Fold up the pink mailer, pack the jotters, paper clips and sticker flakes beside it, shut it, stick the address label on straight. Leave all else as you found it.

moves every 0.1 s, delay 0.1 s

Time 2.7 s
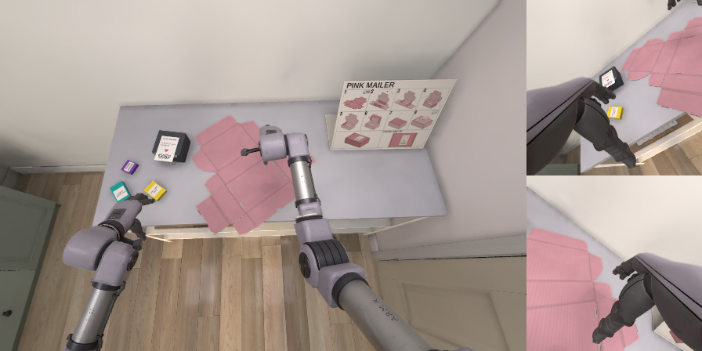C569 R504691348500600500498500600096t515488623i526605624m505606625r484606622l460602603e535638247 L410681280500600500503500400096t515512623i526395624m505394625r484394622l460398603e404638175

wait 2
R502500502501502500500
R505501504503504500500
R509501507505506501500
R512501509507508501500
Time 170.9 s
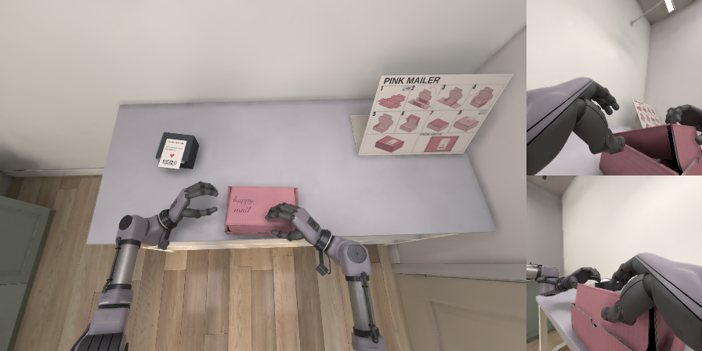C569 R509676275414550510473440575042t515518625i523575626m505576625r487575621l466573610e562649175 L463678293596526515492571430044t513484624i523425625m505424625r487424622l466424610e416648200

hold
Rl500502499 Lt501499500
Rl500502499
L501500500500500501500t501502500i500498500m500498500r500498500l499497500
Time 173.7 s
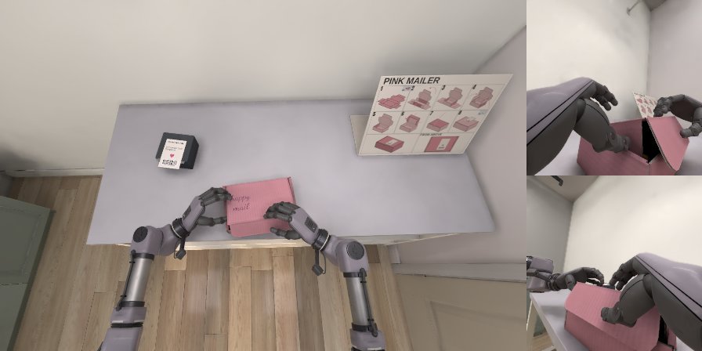C569 R508680276415550518474431568043t515518624i523575626m505576625r487576622l466577610e561649176 L473680288592534520490569428062t516490625i524413625m505413625r486413622l463413610e423650190

R502505498493504501500
Rt499501500 Lt493514498
Lt493514498
R501501499 Lt493514498
Rt499499499i500501500m500501500r500501500 L500503498t496508499i500502500m500502500r500502500l500502500
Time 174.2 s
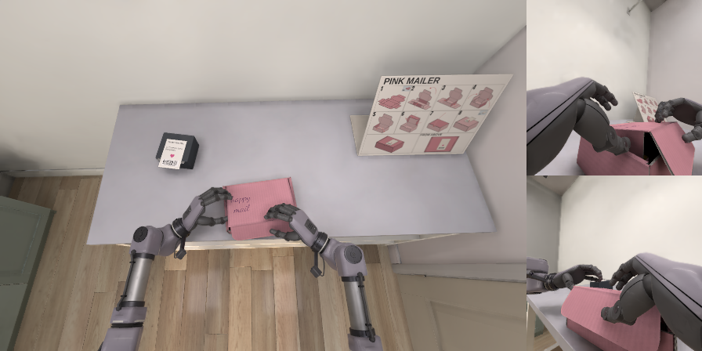C569 R508680276416550518476435572042t515518625i523575626m505576625r487576622l466578610e560649175 L473680289592534520490569428063t516492624i524413625m505413625r486413622l463413610e423650190

Rt499496499i500504500m500504500r500504500l500501500 L499498499t498500500i499506500m500506500r500505500l501505500
Rt500495499l500502500 L495493499t499496500i499509500m500509500r501509500l502507500
L482489499t500492500i499510500m500510500r501510500l502509500
L469490501502501501500t501489500i499510500m500511500r501511500l502509500
Rl500499500 L465495511506504507500t500489500i499510500m500511500r501511500l502510500
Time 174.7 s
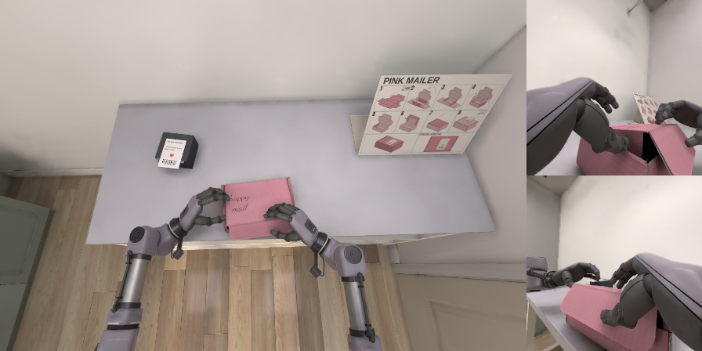C569 R508680276416551518476435572051t515514624i523579626m505580625r486580622l465581609e560648175 L469677288592534520490569428048t515487624i523424625m505424626r487423622l466423610e416647189

Rt500500501 L470501524511507514500t500489500i500505500m500505500r500505500l501503500
L478506537517511521500t500500499i500501500r500504500l501503500
R501499501500499500500t500501501 L486511544520515525500t501488498i499508499m500505499l501503500
R499496501501494500500t500501500 L503514545520518527500t502474492i499516496m500509497
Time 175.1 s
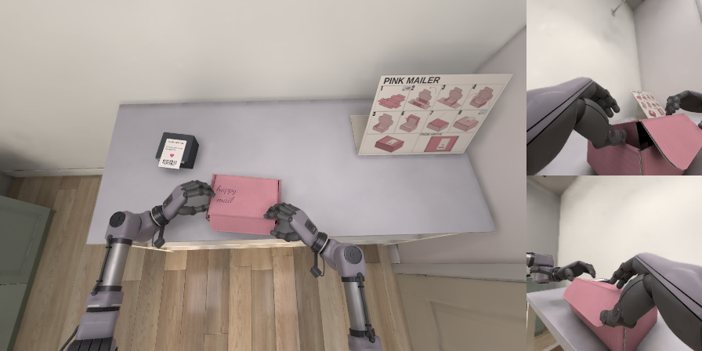C569 R508681276416551518477435573051t515513625i523579626m505580625r486581622l465580609e560649175 L457679299584551518466576445033t515479624i522430625m505431626r487432622l467429610e412646209

R498492501502490500500 L521515542518520527500t504461484i498523492m500513495
R498490501502488500500 L534516538516522525500t499507502i501494501m500497501
R497489501502489500500 L539516535515524524500t499513506i501493503m500497502r500501500l500501500
R498489502502493500500 L542515528511521520500t498523508i501490503m500492503r500499500l500500499
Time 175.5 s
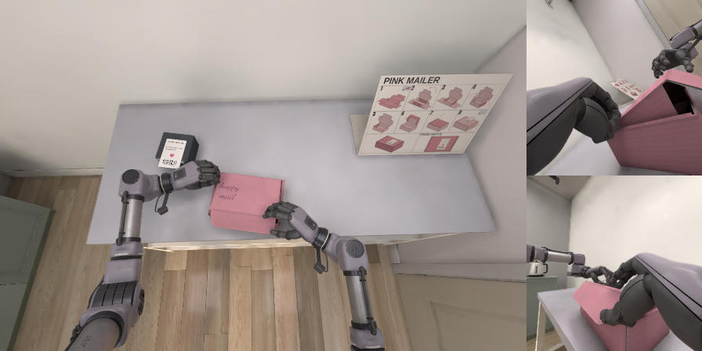C569 R507678276414550507467434567050t515514625i523579626m505580625r486580622l465580609e562650180 L465686316566574511429567480001t517455618i522440624m505438624r487433622l468432610e429644236

R499489500501496500500 L542517518507515515500t497523507
R499490498 L543521505503508509500t496528507i500497500r500499500l500499500
R500491498 L543524496t495534508i500499500
R500494497 L539525491t495541509
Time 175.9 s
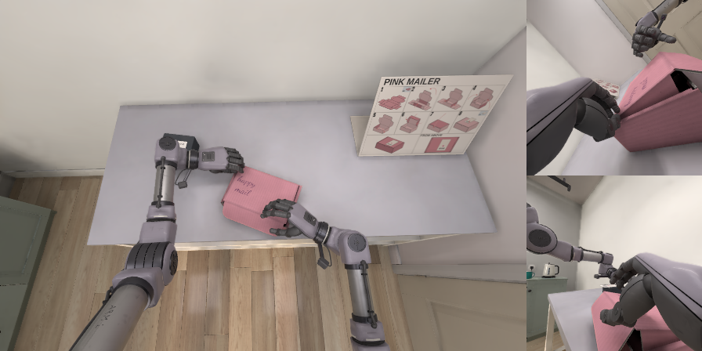C569 R506673276414550504464433564050t515514625i523579626m505580625r486580622l465580609e562651181 L482688325555583508417555502004t518451616i522431625m505433625r487432622l467431609e444640247

L535527487t495546509i500502500
L525529482t495550509
L516529478t496553508i500503500
R502501496 L508530478t497556508
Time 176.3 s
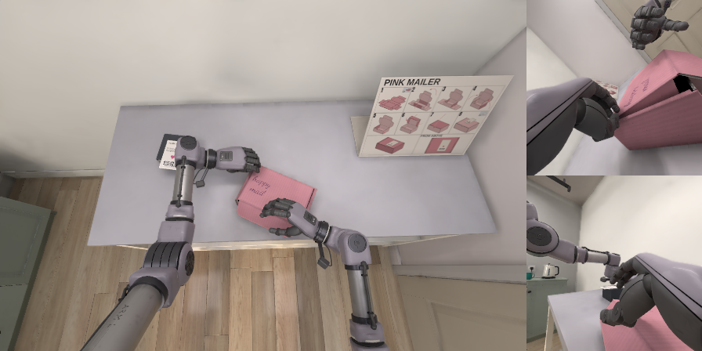C569 R506672276414550504464433564050t515514625i523579626m505580625r486580622l465580609e562651181 L492688324555583509416555503003t516450616i523430625m505433625r487432622l467431609e450641245

R502501495 L500502496499500500500t499557508i500504500r500501500l500501500
Lt500558508i500505500
Lt501552505
Lt500544502i500500499
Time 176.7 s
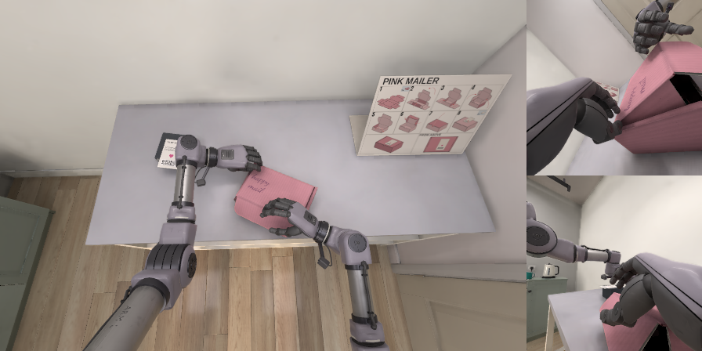C569 R506672276414550504464433565050t515514625i523579626m505580625r486580622l465580609e562651181 L493684325555583509417555504016t516464622i522434626m505433625r487433622l468432610e450641246

Lt500543502i500499500
R500501497 L498514493i500498500
L498514493
L498513493
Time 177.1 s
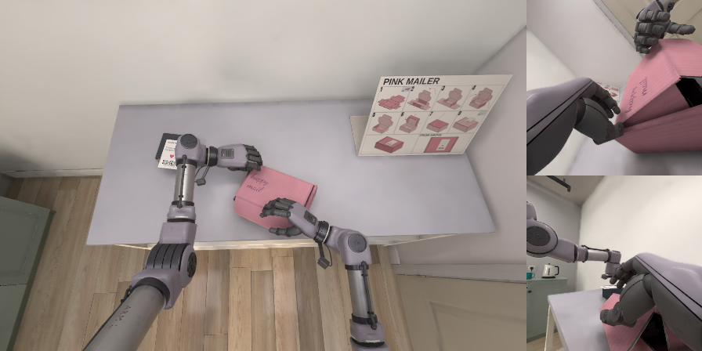C569 R506672276414550504464433564050t515514625i523579626m505580625r486580622l465580609e562651181 L493684325555583509417555504018t517466623i522434625m505433625r487433622l468432610e450641246

hold
L498512493
L498512493t500538500
L498512493
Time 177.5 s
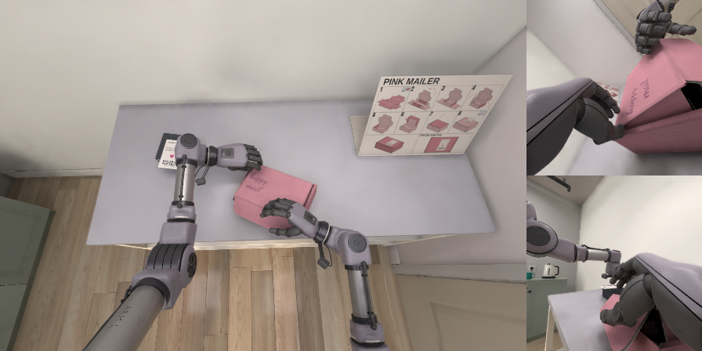C569 R506672276414550504464433565050t515514625i523579626m505580625r486580622l465580609e562651181 L493683325555583509417555504023t516471624i522433625m505433625r487433622l468432610e450641246

L499512493t501534500
L499511493t502531501
Lt502529501
Lt502527500
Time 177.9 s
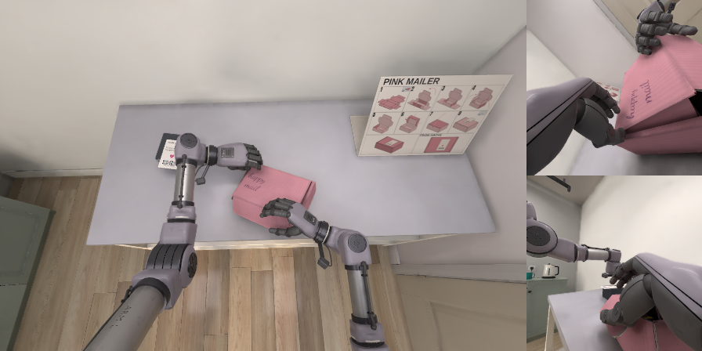C569 R506672276414550504464433564050t515514625i523579626m505580625r486580622l465580609e562651181 L493683325555583510416555504029t514477624i522433625m505433625r487433622l468432610e450641246

Lt503524500
Lt504522500
Lt504520501
Lt504519501
L499512492t505518501
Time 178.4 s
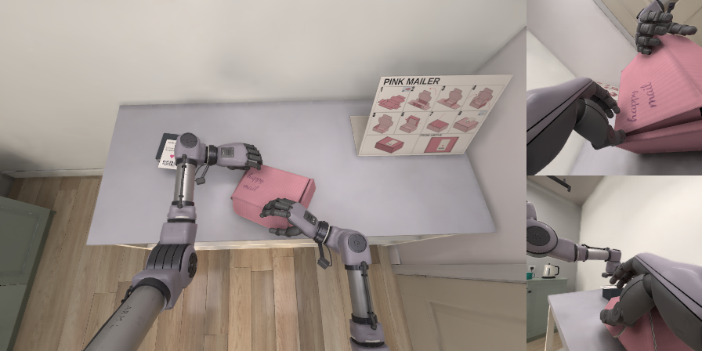C569 R506672276414550504464433564050t515514625i523579626m505580625r486580622l465580609e562651181 L493683325554583510416554504030t514478624i522433625m505433625r487433622l468432610e450641246

Lt505517501
Lt505516502
Lt505516502
Lt505516502
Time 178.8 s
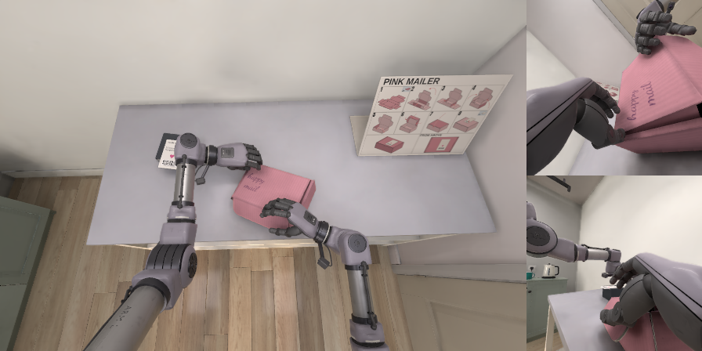C569 R506672276414550504464433565050t515514625i523579626m505580625r486580622l465580609e562651181 L493683325554583510416554504026t515474624i522433625m505433625r487433622l468432610e450641246

Lt505517502
hold
hold
hold
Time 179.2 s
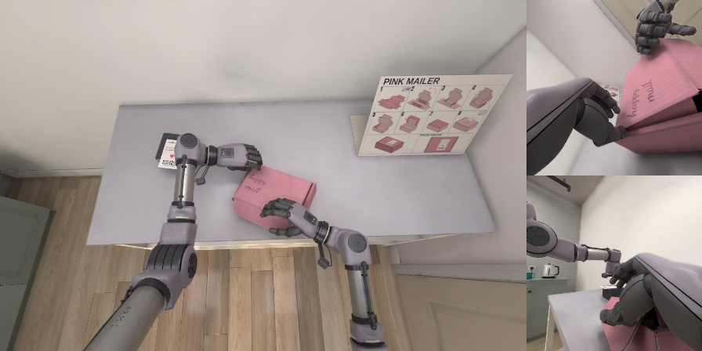C569 R506672276414550504464433565050t515514625i523579626m505580625r486580622l465580609e562651181 L493683325555583509416555504023t517472624i522433625m505433625r487433622l468432610e450641246

Lt502519502
Lt501520502
Lt500520502
Lt499521502
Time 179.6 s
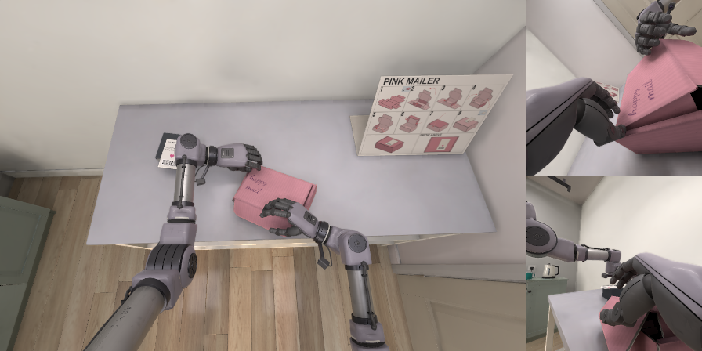C569 R506672276414550504464433565050t515514625i523579626m505580625r486580622l465580609e562651181 L493683325555583509416555503023t518471624i522433625m505433625r487433622l468432610e450641246

Lt498521502
L499510495
L500510494t497522502
L502510494
L503510494t497523502
